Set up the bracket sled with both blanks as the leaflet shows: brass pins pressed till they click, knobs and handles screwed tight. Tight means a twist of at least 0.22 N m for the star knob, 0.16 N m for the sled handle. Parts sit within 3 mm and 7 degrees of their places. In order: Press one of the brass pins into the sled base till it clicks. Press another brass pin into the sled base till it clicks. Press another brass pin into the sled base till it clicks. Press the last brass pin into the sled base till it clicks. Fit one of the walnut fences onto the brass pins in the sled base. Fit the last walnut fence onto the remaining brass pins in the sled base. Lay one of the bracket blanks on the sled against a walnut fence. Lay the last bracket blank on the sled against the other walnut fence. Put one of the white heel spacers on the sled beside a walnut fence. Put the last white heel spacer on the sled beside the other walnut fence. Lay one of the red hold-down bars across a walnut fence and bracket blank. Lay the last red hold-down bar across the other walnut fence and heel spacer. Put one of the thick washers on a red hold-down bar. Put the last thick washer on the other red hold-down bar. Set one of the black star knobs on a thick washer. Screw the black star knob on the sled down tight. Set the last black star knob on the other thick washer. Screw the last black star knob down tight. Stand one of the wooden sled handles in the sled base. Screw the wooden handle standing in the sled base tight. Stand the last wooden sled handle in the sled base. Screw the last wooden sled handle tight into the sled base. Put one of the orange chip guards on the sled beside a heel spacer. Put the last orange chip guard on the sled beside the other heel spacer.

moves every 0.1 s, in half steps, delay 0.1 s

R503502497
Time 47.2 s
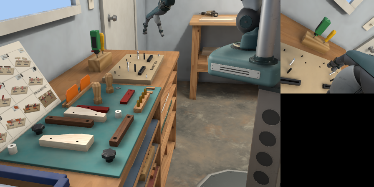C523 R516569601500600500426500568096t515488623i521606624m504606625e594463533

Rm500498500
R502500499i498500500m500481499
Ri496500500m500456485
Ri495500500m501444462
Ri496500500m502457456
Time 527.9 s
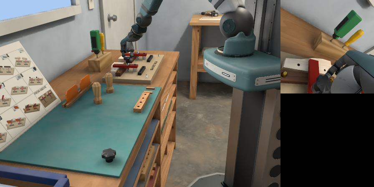C523 R481600598499600500430500572020t515522624i515570625m507545563e549481537

R511502503
R509504504
hold
hold
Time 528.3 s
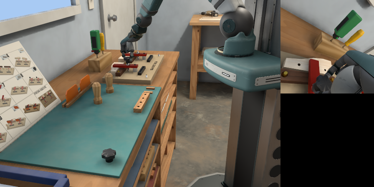C523 R481601597499600500430500572020t515523624i515570625m507545563e549481537

hold
R509502504
R511504503500498500500
hold
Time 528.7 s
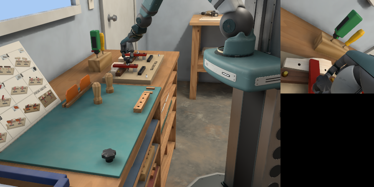C523 R481601597499600500430500572020t515523624i515570625m507545563e549482538

hold
R509500504t502514497
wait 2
Rt501509498i501492498m500500501
Rt500496500i500504500m500500502
Rt498495500i502505500m500500503
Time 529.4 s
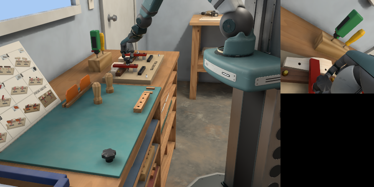C523 R481601597500600500430500571020t515523624i515571625m507545564e549482538

Rt492497500i508502500m500500503
Rt485502500i514498500m500500503
Rt482507500i516493500
Rt488509500i512492500
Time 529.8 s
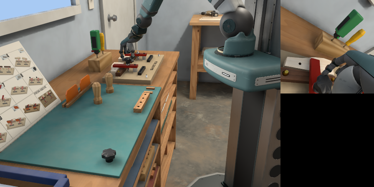C523 R482601597500600500430500571024t505520624i526573625m507544567e549482538

Rt498511500i503489499m500500501
Rt508515499i495485497
Rt512517498i491483495m500500501
Rt514512499i492487496m500500501
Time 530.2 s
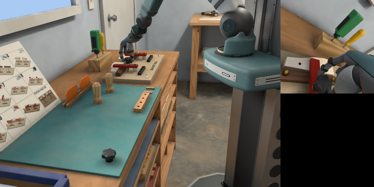C523 R482601597500600500430500571009t498530624i533563625m507544568e549482538

Rt514511499
Rt515511498i491488495
Rt515512497i491487495m500500501
Rt515513496i490487495
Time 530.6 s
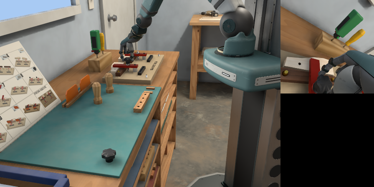C523 R481601597500600500430500571012t501527625i530565625m507544569e549482538

Rt515515496i491486495
Rt514516495i492485495
Rt512518495i494484495
Rt510518495
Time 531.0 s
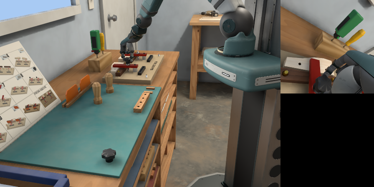C523 R481601597500600500430500571019t512523625i518570625m507544570e549482538

Rt504499500i498501500
Rt502496499i499504500
Rt500495499i499504500
Rt495497500i505503500
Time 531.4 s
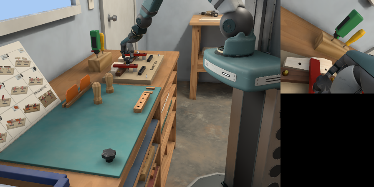C523 R481601597500600500430500571023t517521624i514573625m507544570e549482538

Rt486500500i512499500
Rt481505500i518495500
Rt482508500i516492500
Rt493510500i508490499
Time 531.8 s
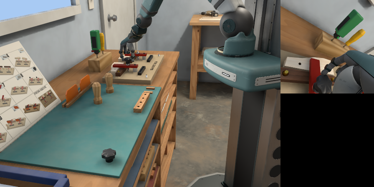C523 R481601597500600500430500571024t505520624i525573626m507544570e549482538

Rt504514500i498487498
Rt512518499i492483496
Rt514512499i491486496
Rt514512499
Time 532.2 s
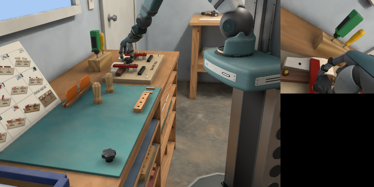C523 R481601597500600500430500571010t498529625i533563625m507544570e549482538

Rt514511498
Rt514513497i491487495
Rt515514496i491487495
Rt515515496i490487495
